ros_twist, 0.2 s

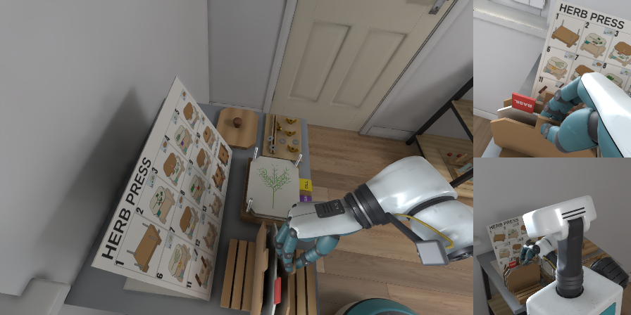R 605 -315 176, 23 37 -90, 95 -28 13, 0, tips 15 39 124, 24 53 125, 6 53 125, -10 40 60, -21 40 53. Base. Camera 746 -232 608, -11 -58 -80, -99 9 8

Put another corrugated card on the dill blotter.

twist: {linear: {x: -0.004, y: 0.001, z: 0.056}, angular: {x: 0.00, y: 0.00, z: 0.00}}
gripper: {position: 0.000}
thumb: {thumb_x: 0.000, thumb_y: 0.000, thumb_z: 0.000}
index: {index_x: 0.000, index_y: 0.000, index_z: 0.000}
middle: {middle_x: 0.000, middle_y: 0.000, middle_z: 0.000}
ring: {ring_x: 0.000, ring_y: 0.005, ring_z: -0.008}
little: {little_x: 0.000, little_y: 0.001, little_z: -0.006}
cmd_vel: {linear: {x: 0.000, y: 0.000}, angular: {z: 0.00}}
